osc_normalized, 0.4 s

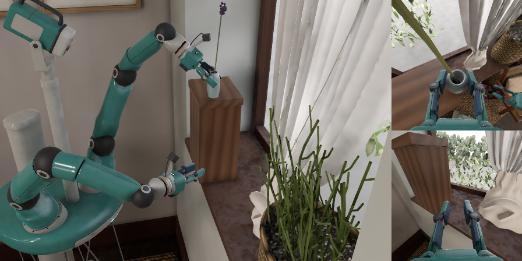R 596 108 222, 18 97 -14, 98 -18 0, 30. L 540 321 458, 74 20 -64, 26 -96 0, 42. Camera 1169 -795 1011, -46 73 -51, 84 54 0

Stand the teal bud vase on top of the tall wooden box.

[-0.003, 0.000, 0.001, 0.000, 0.000, 0.000, 0.38, -0.218, 0.414, -0.019, -0.006, -0.003, 0.203, 0.32]
